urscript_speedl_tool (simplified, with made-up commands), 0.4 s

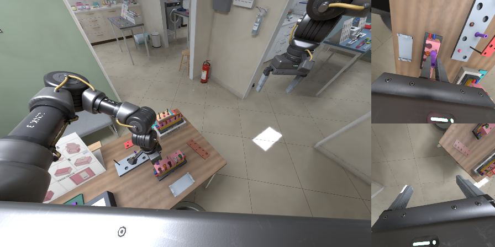R 358 304 420, 0 100 0, -100 0 4, 110. L -156 612 252, 0 100 0, -57 0 82, 12. Base. Camera 1620, 0 78 62, 100 0 0

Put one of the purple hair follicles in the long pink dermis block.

right: speedl(in_tool([0.000, 0.000, 0.000, 0.00, 0.00, 0.00]), a=5)
right: rq_move(0)
left: speedl(in_tool([0.006, -0.030, 0.054, 0.00, 0.00, 0.00]), a=5)
left: rq_move(255)
set_base([0.000, 0.000, 0.000])
